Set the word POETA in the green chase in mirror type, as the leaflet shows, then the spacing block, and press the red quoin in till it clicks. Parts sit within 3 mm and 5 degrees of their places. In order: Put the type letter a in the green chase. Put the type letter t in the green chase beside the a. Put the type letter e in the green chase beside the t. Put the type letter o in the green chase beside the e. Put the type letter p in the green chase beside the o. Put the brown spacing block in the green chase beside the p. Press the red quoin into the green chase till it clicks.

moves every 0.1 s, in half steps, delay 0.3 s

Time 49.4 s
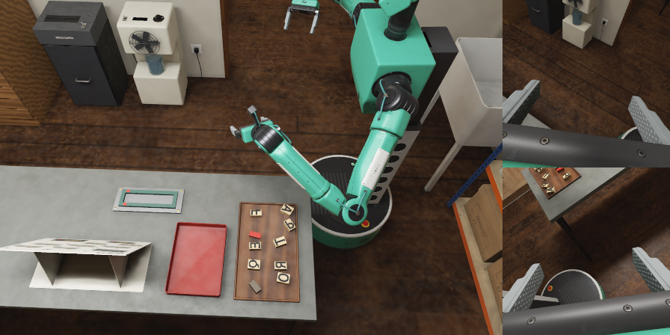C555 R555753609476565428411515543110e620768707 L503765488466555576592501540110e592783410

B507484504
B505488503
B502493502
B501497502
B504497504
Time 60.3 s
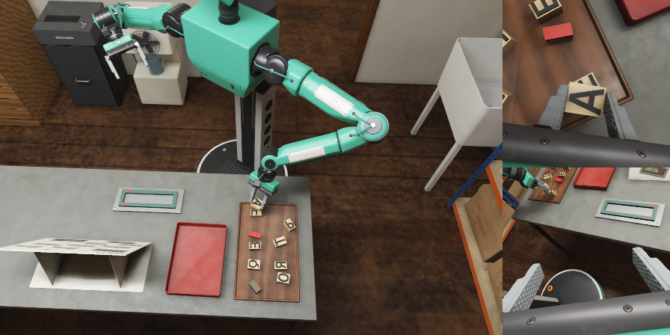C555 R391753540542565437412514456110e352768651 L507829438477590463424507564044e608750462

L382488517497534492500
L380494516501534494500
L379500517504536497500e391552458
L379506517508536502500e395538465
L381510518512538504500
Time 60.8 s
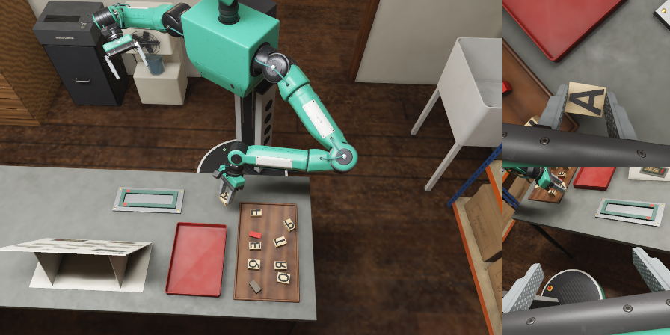C555 R391753540542565437412514456110e352768651 L476825441473591467447515584044e583773449

L380514520513538506500
L382516521512538508500
L383516519512538511500
L391510517510534512500
L408506514504530509500
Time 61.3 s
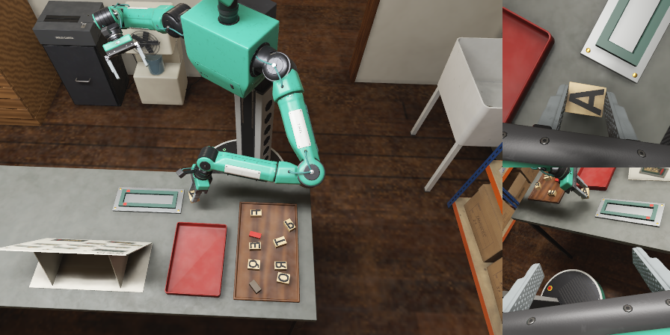C555 R391753540542565437412514456110e352768651 L443829446463592487479505598044e556782442

L432502510501522507500
L456500507502514505500
L480498504
hold
hold
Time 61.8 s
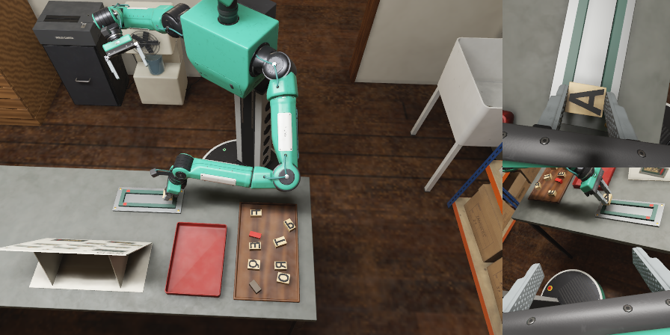C555 R390753540542565437412514456110e352768651 L420831450455589502503500600044e538785441

hold
hold
hold
L503498499
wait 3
L508514502
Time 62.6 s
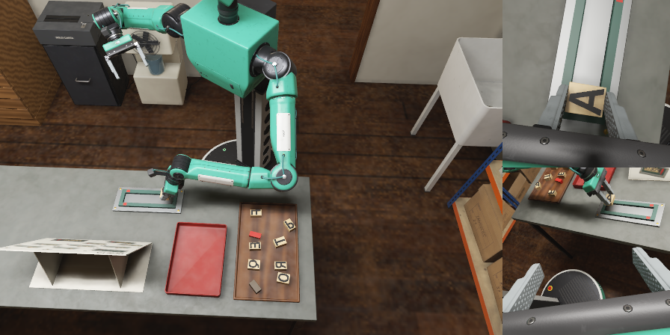C555 R391753540542565437412515456110e352768651 L420831450455589502503499600044e537785441

L513528502498502499500
L513534502
L508530502
L506528501
L504522502
L504518500
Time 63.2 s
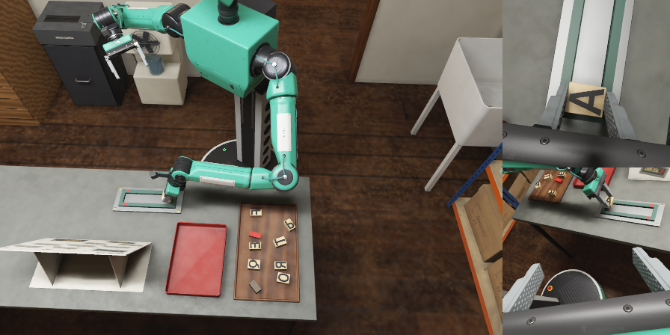C555 R391753540542565437412514456110e352768651 L421837450455589502504500600044e539788442

L506518501
L508518502
hold
hold
hold
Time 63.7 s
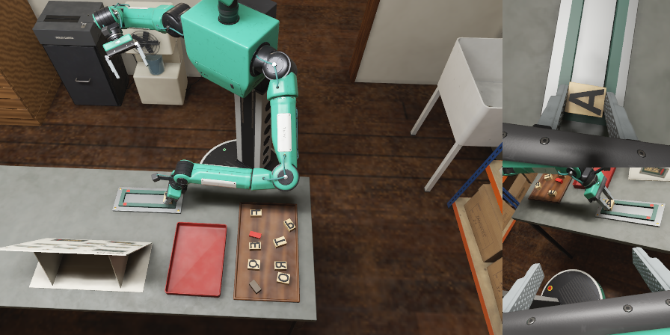C555 R391753541542565437412514455110e352768651 L421840450454589502504500600044e540789443

L508502502
L508488502
L504474500
L504468502
L504478502
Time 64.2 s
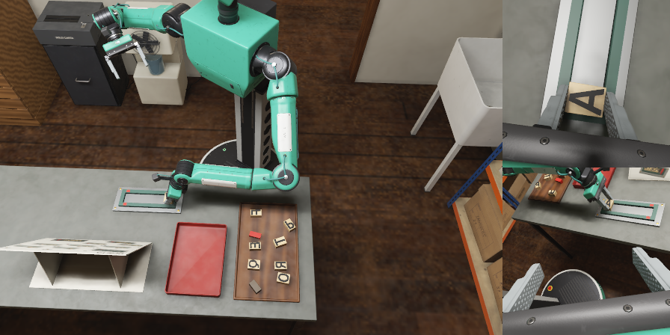C555 R390753540542565437412515455110e352768651 L422839450455589502504500600044e540788443

L502490501
hold
hold
L502510501499500502500
L503524504e503504504
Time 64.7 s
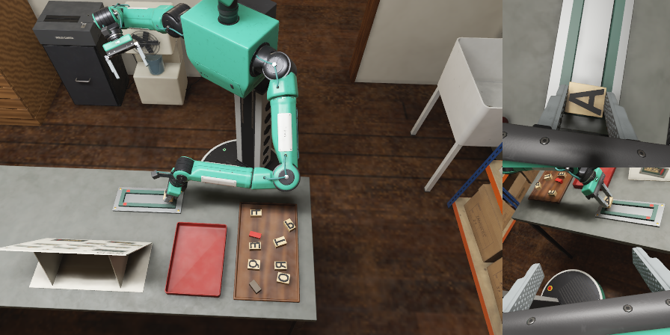C555 R391753540542565437412514455110e352768651 L422835450455589502504500600044e540787442

L503528504501500503500
L503524499
L505518498
L509516500
hold
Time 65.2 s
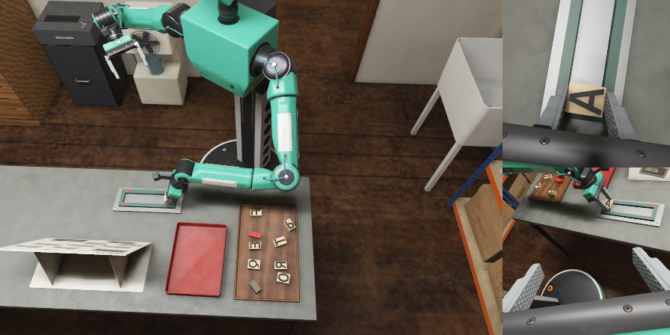C555 R391753540542565437412514455110e352768651 L422840450454589502504500600044e540788443

L509518500
hold
hold
L509502500
L509488500
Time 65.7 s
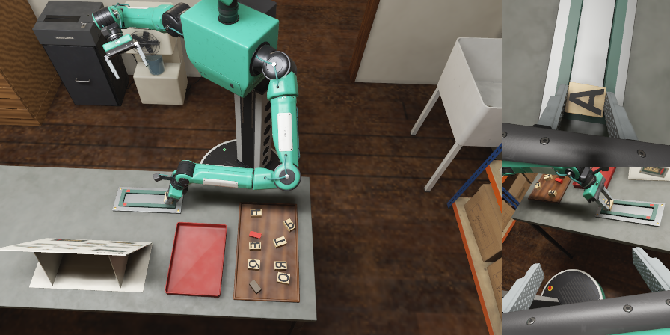C555 R390753540542565437412515456110e352768651 L422840450453588502504500600044e541788443

L504474500
L502466501
L503476504
hold
hold
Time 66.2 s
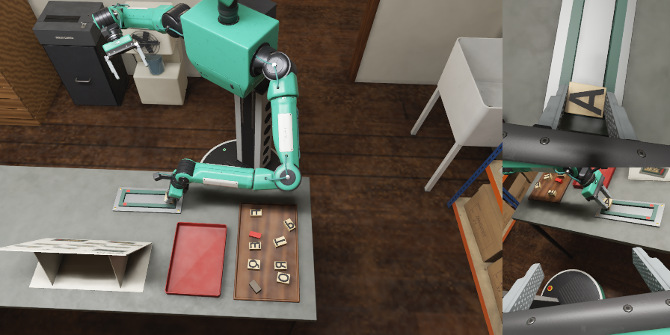C555 R391753540542565437412514455110e352768651 L423836450454589502504500600044e541787442

hold
L502512501
L502526501
L502530501
L502524501500498500500
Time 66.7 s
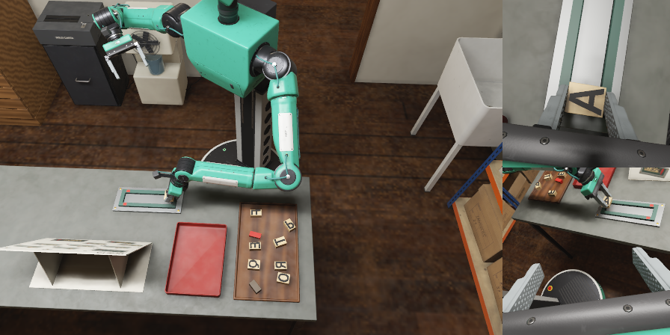C555 R391753540542565437412514455110e352768651 L423836450454589502504500600044e541787442

L504516500
L509516500
hold
L509518500
hold
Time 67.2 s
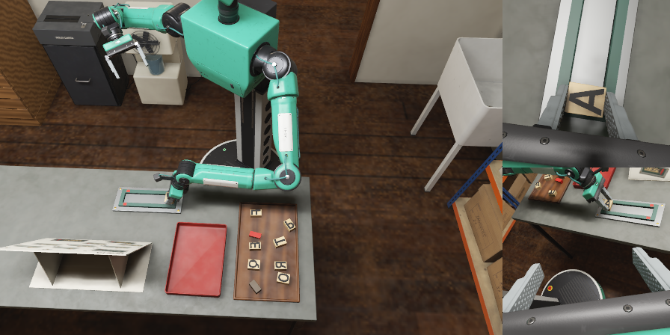C555 R391753540542565437412514455110e352768651 L423840450453588501504500600044e541788443

hold
L509502500
L509488500
L504476500
L502468501
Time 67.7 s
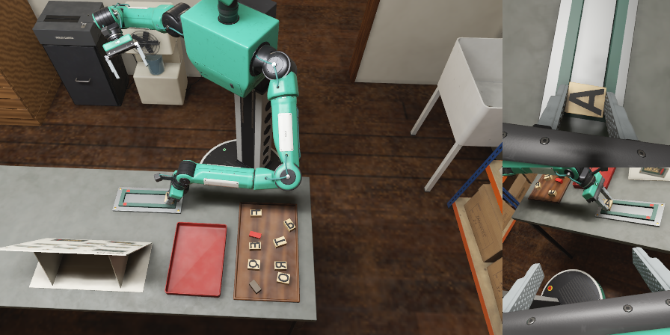C555 R390753540542565437412514456110e352768651 L423840450454589502503500600044e542788443

L503478504
hold
hold
hold
L488502501499502511500
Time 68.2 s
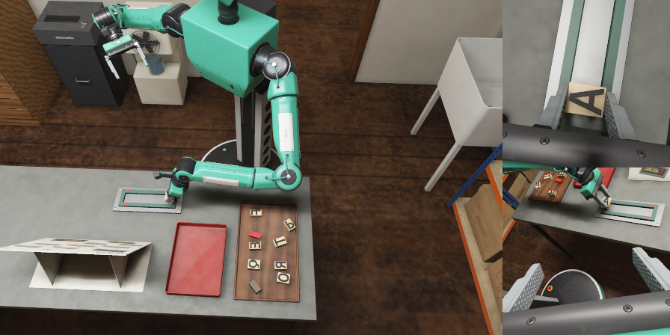C555 R391753540542565437412514455110e352768651 L424835450454589502503500600044e542787442

L477506502500502522500
L481516502502500519500
L494522499500500509500
L500524500
L504520502499500502500
L508512502
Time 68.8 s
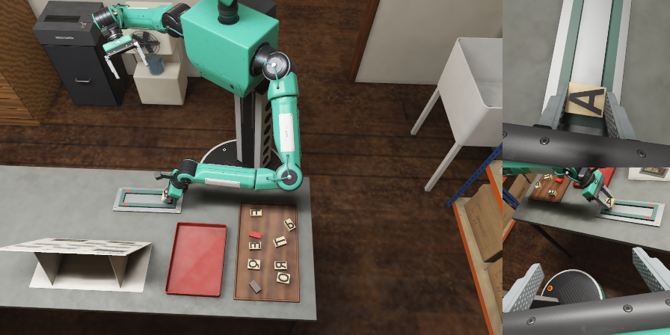C555 R391753540542565437412514456110e352768651 L420838450445584502504500600044e543790444

L511504501
L509500500
hold
hold
L503500499500500500518
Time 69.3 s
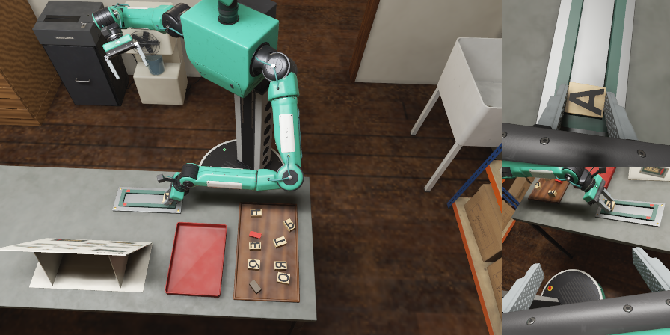C555 R391753540542565437412514455110e352768651 L421842450444583502504501600044e545791445

hold
hold
hold
L504488502
L504466502
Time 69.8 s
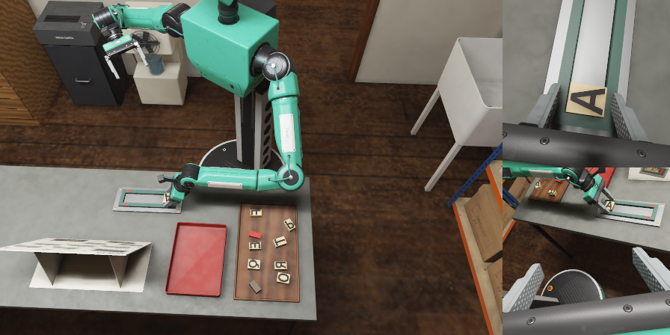C555 R391753540542565437412514455110e352768651 L421842450444583502504500600062e545791445

L524448492495506497500
L558446478487514491500
L593458462477520484500
L614472452468522479500
L624480446460524477500e579436490
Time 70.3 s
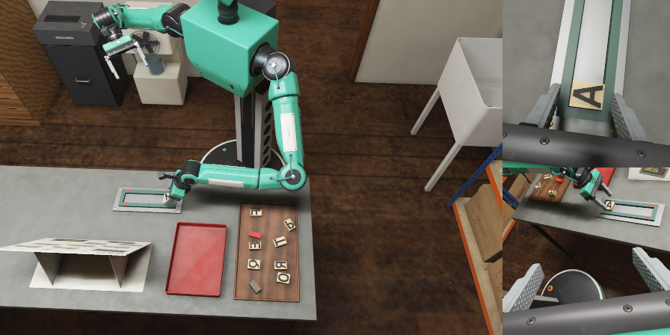C555 R390753540542565437412515455110e352768651 L426833448447585501509505600062e549786442

L625480444455524473500e579436495
L625480444456524471500e574442504
L625482444460524469500e576444509
L625486447469526469500
L625490449478528469500
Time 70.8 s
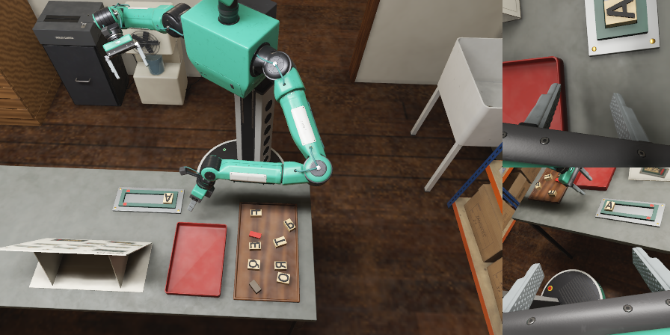C555 R391753540542565437412514455110e352768651 L457827434464591478534534588062e570770441

L625498451490530470500
L624504453500532473500
L623512457510532476500
L624516458519534476500
L621518460524536479500
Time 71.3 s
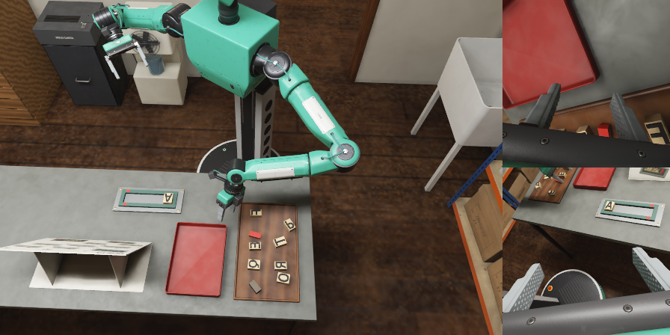C555 R391753540542565437412514455110e352768651 L490826420481594471565535568062e591755448

L621518460527536482500
L616514462524534483500
L608510463517532484500
L590506469511526488500
L563500478505518491500
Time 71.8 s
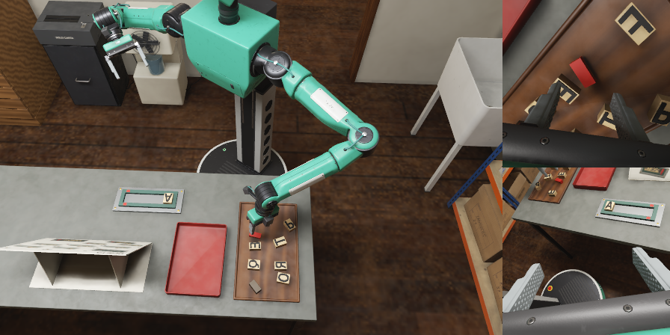C555 R391753540542565437412514456110e352768651 L522831409493600495587509548062e603747456

L537498489501512494500
L515498496
hold
hold
hold
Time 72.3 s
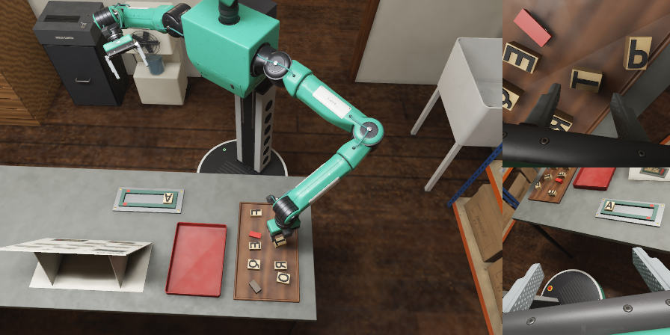C555 R391753540542565437412514456110e352768651 L537832403500600501594500534062e606745458

hold
hold
L498498504
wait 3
L499514502
L499532502
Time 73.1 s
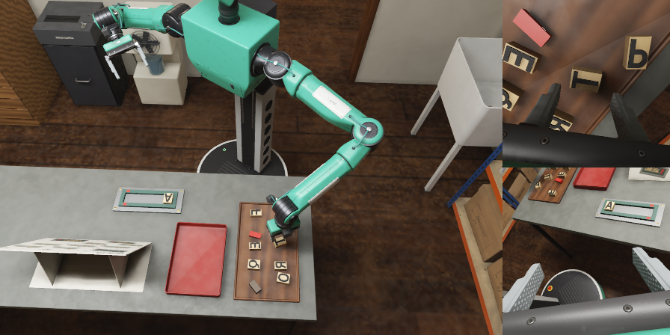C555 R391753540542565437412514456110e352768651 L537832403500600500594500534062e606745458

L499542502
L499544502500502500500
L499538502
L501530503e488506489
L501516503
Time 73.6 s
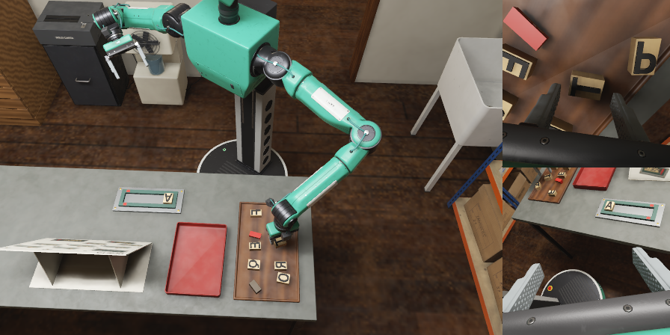C555 R391753540542565437412514456110e352768651 L536840403500600501594500533062e604748457

hold
hold
hold
L501498503500500500467
hold
hold
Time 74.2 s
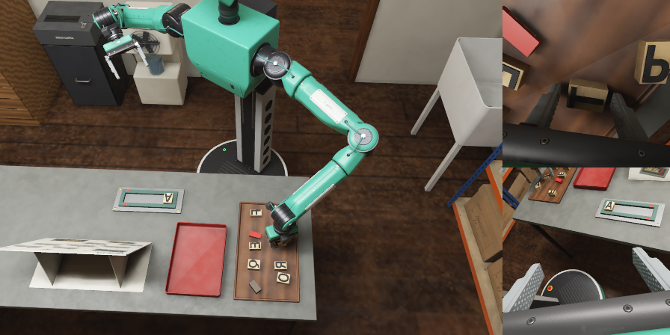C555 R391753540542565437412514456110e352768651 L536844403500600500594500533062e602748456

hold
L499486502
L499464502
L480448508497494501500
L449442521497486501500
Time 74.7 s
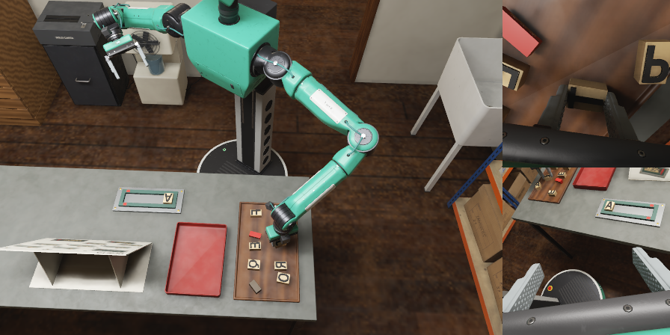C555 R391753540542565437412514456110e352768651 L536844403500600501594500533044e603748456

L417452532493478505500
L392468537487470509500
L381478541481468515500
L378480542477468520500
L378480542476468521500
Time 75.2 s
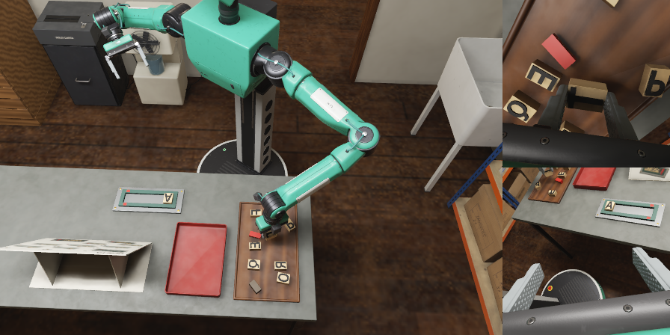C555 R391753540542565437412514456110e352768651 L520832409497600494588505547044e600748454

L378480542478468522500
L378482542482468522500e429540462
L380486543489468521500e419542461
L382492543496470516500e404548460
L383498546505470512500
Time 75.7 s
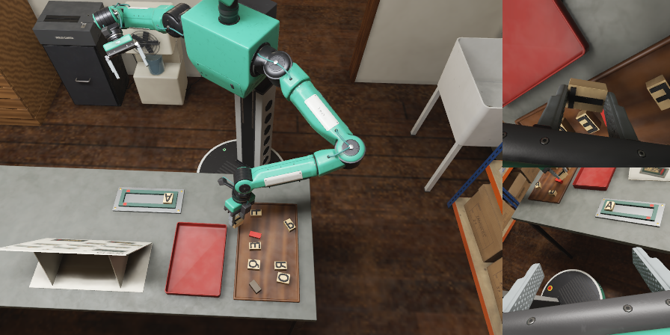C555 R391753540542565437412514456110e352768651 L487827419484595472567531567044e587757446

L384504549513470506500
L385510550520468501500
L387514551524468497500
L386516552529470492500
L387516555530470490500
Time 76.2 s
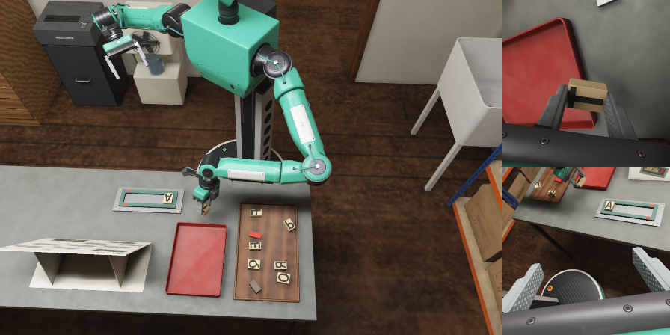C555 R391753540542565437412514456110e352768651 L456827431485595474543530585044e557771437

L388514553527468491500
L392512551522468491500
L399512545516472495500
L419512535510476498500
L451516522503484499500
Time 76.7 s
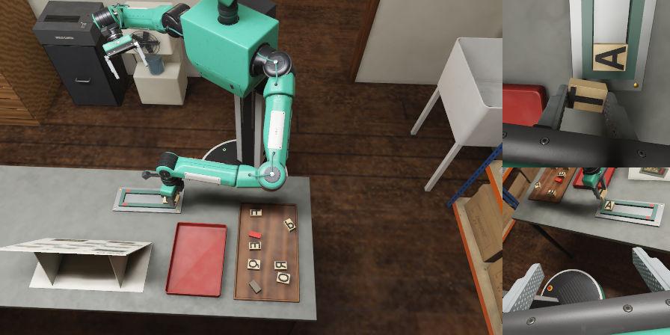C555 R390753540542565437412514456110e352768651 L426832445498600496517505598044e520779439

L477514511500492500500
L494508504
hold
hold
hold
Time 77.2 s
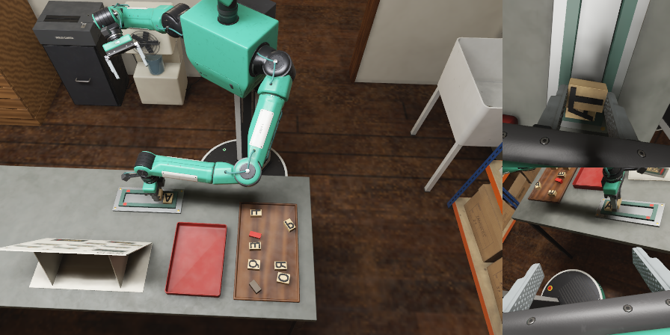C555 R391753540542565437412514455110e352768651 L412836451500600500504500600044e506782444

hold
hold
L505498498
hold
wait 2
L504512502
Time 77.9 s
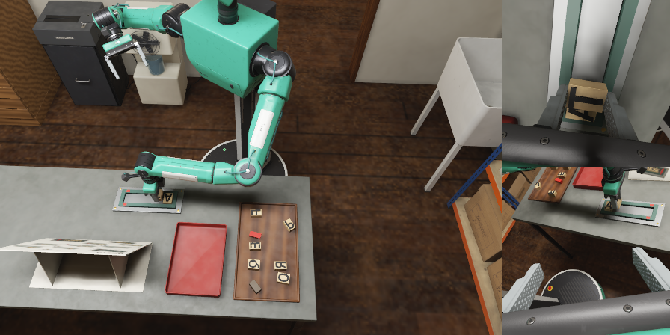C555 R390753540542565437412515456110e352768651 L413836450500600500504500600044e506782444

L505526503
L504530502
L503522499
L504516500
L509512500
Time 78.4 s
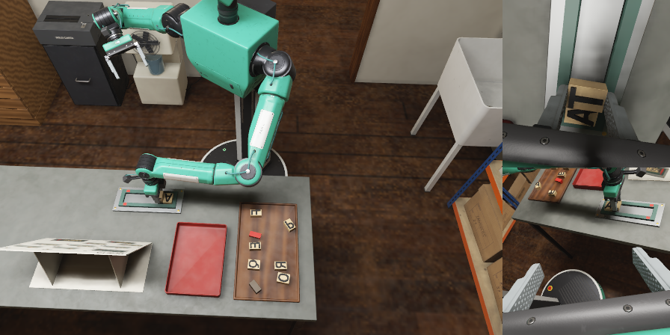C555 R391753540542565437412514456110e352768651 L413840451500600500504500600044e506783444

hold
hold
hold
L504500500500500500518
hold
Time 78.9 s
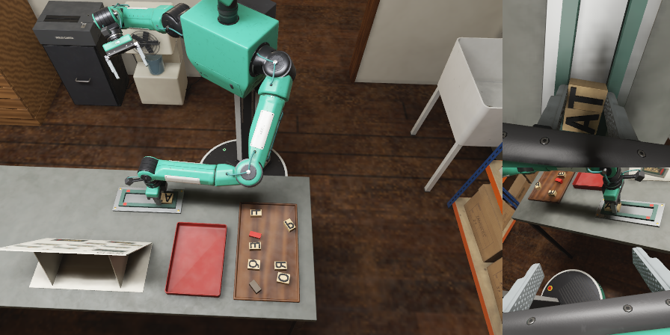C555 R390753540542565437412514456110e352768651 L414843450500600500504500600044e507785445

hold
hold
L502486501
L502468501
L518452491499508502500
L547448477496520503500
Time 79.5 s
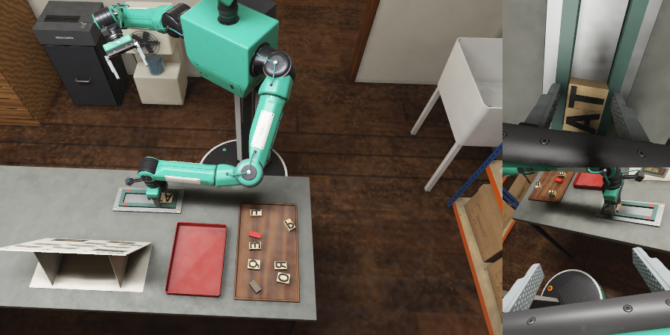C555 R391753540542565437412514455110e352768651 L414843450500600500504500600062e507784445

L576456460491530504500
L593468448482540509500
L601476441474544512500
L603478438469544513500
L602478440468544511500
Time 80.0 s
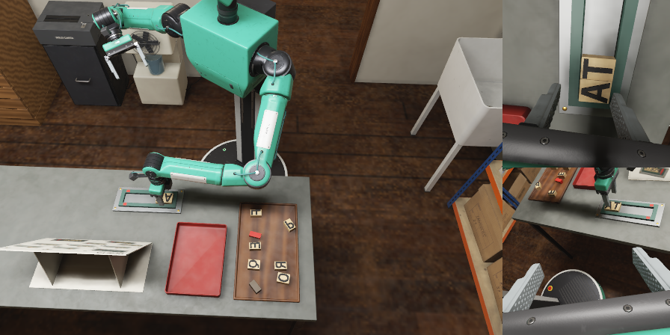C555 R390753540542565437412515455110e352768651 L425832444496600495521505598062e523778438

L602478440468544506500
L603482442473544500500
L605490443480542495500
L608498445490542488500
L609506448501542480500
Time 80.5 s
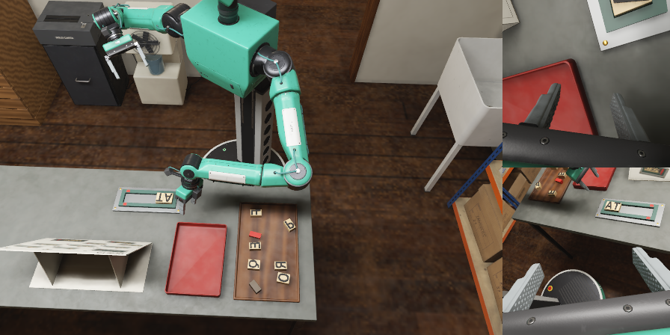C555 R391753540542565437412515455110e352768651 L451826428480594472556534576062e558768436

L611510449508544475500
L610516450516544472500
L608518454523544471500
L610518455525544472500
L605512457522544478500
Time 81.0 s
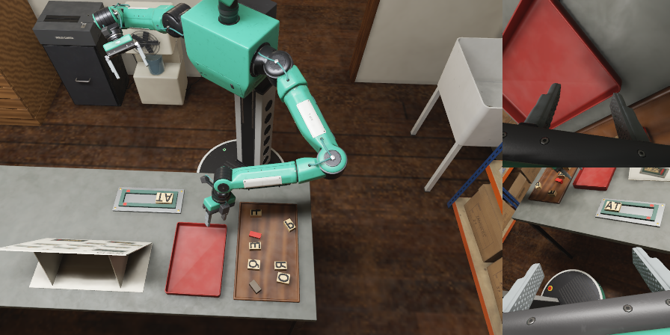C555 R391753540542565437412514455110e352768651 L480828413484596477585525546062e581757442

L594508460516540486500
L575504466509532491500
L552502477504522496500
L530500488501514498500
L513498496
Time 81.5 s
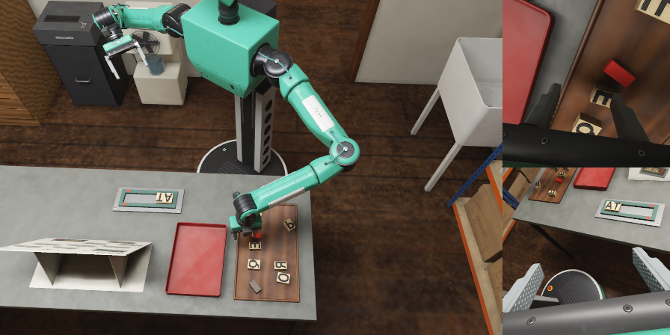C555 R391753540542565437412514456110e352768651 L507832402498600499599502513062e588753445

hold
hold
hold
hold
hold
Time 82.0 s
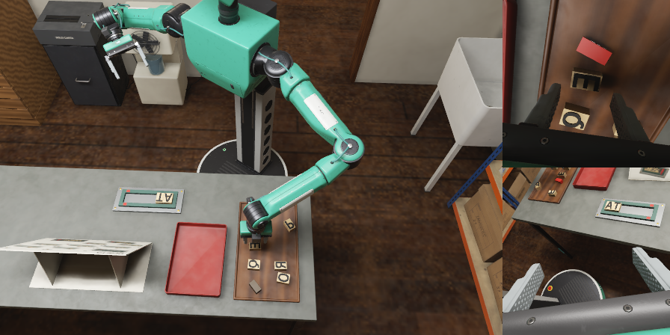C555 R391753540542565437412514456110e352768651 L512832399500600500600500504062e589752446

L498498504
hold
L498498504
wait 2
L502514501
L502532501
L502542501e487508494
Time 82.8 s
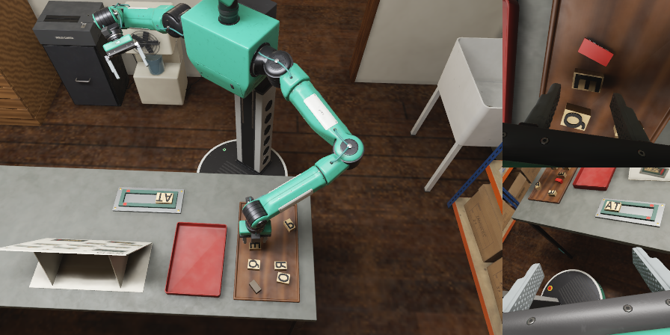C555 R391753540542565437412514456110e352768651 L512832399500600500600500504062e589752446

L503544499
L502536501
L503530504
L501514503
hold
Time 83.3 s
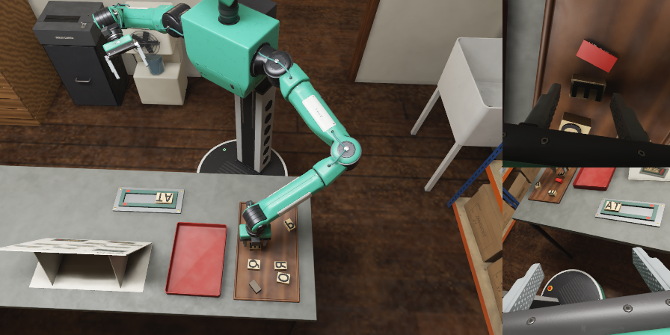C555 R391753540542565437412514456110e352768651 L512841399500600500600500504062e587755445

L502498501
L502498501
hold
hold
L499498502500500500467
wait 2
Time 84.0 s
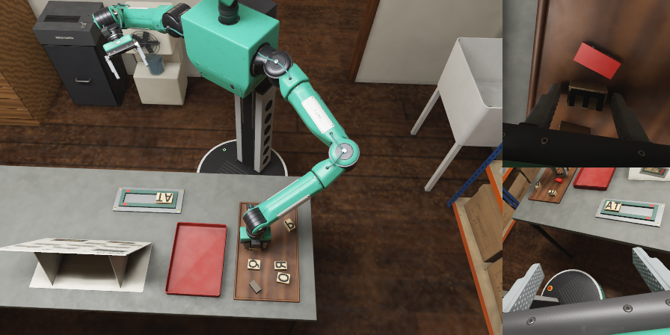C555 R391753540542565437412514456110e352768651 L512844399500600500600500504062e587756445

L502498501
L502486501
L501464503
L481448511497492501500
L449444526496478503500
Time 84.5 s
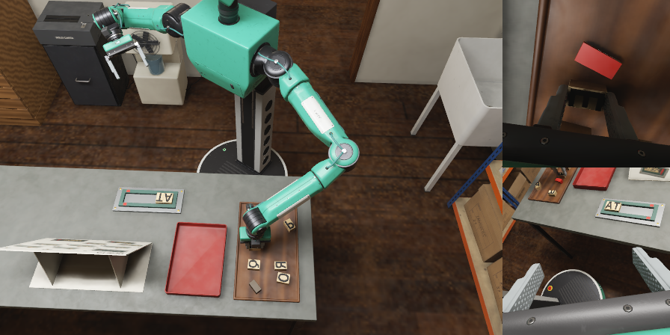C555 R391753540542565437412514456110e352768651 L512844399500600500600500504044e587755445

L417454541492468507500
L395468548487460513500
L385476550480456521500
L381478550478456527500
L383478551478456529500
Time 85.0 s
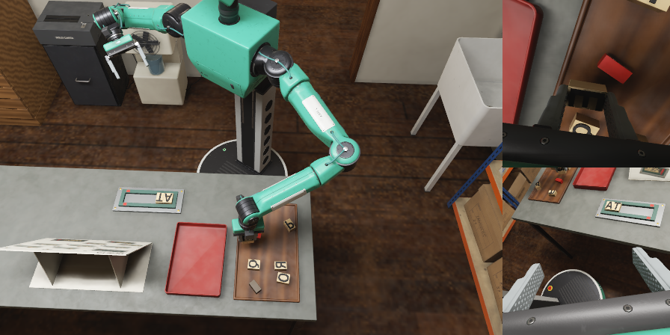C555 R391753540542565437412514456110e352768651 L499832405497600495598504521044e583755443

L384478551481456529500e438532480
L384484553488456528500e421536478
L383490555497456523500
L386498557508458515500
L387506560519456507500
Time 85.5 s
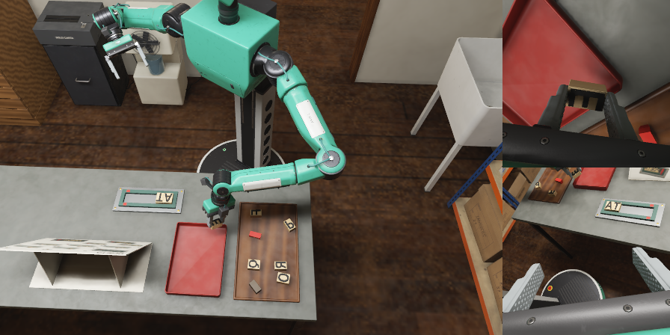C555 R391753540542565437412514456110e352768651 L468827418480594473577532555044e569763438

L391512561527456500500
L394516563531456491500
L394518563533456488500
L392518564531456487500
L398516560526458488500
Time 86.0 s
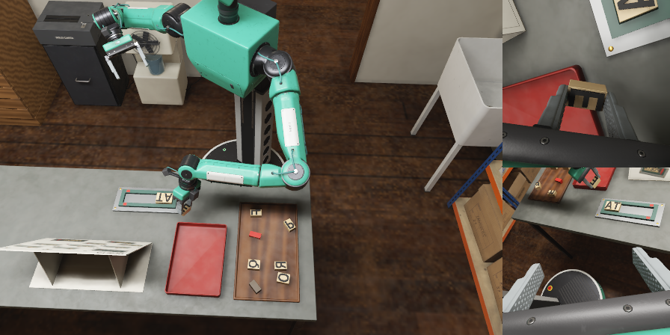C555 R391753540542565437412514456110e352768651 L437829433484596478546527585044e535774436

L408512554518460491500
L427512542511468496500
L453516526504480500500
L478514512500490500500
L494506504
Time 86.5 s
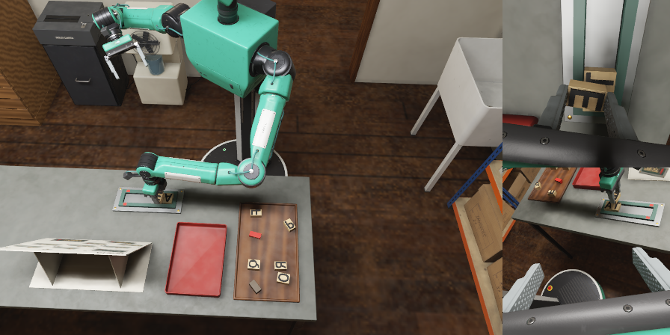C555 R390753540542565437412515456110e352768651 L410833449500600499511501599044e502780444

hold
hold
hold
hold
hold
L505498498
